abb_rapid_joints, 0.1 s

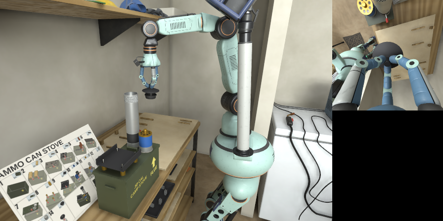R joints -33 4 89 -4 83 78, 371 218 437, 1 -1 -100, 71 -70 2, 10, tips 0 -13 146, 11 6 146, -11 6 146. Torso joints 303. Base. Camera -66 1107 659, 35 -87 -34, -93 -37 0
MoveAbsJ [-32.6,3.8,88.5,-4.1,82.6,77.7], vmax, fine, tool0;
g_MoveTo 10.0;
Set_thumb [0.0,-13.4,146.4];
Set_index [11.1,6.4,146.1];
Set_middle [-11.1,6.4,146.4];
Set_torso [302.9];
Set_base [0.0,0.0,0.0];

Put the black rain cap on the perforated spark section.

MoveAbsJ [-36.6,7.3,77.3,-4.1,90.5,81.1], vmax, fine, tool0;
g_MoveTo 0.0;
Set_thumb [0.0,1.3,139.1];
Set_index [-5.7,-3.7,135.1];
Set_middle [6.8,-5.6,134.5];
Set_base [-0.2,0.0,0.0];
